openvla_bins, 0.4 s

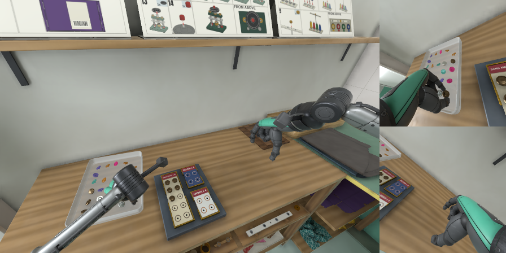R 237 69 488, -1 84 54, -36 -51 78, 49, tips 15 3 125, 15 91 125, 6 43 74, -10 40 66, -22 39 60. L -201 244 508, -2 84 54, 74 37 -56, 8, tips 15 -30 124, 15 -62 125, 6 -44 72, -10 -40 64, -21 -39 58. Base. Head -6 26. Camera 521, 1 -84 -54

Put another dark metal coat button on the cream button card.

128 128 128 128 128 128 132 128 128 128 128 128 128 128 128 128 128 128 128 128 128 128 170 111 122 127 191 168 16 128 128 128 128 128 128 128 128 128 128 128 128 128 128 128 128 128 128 128 128
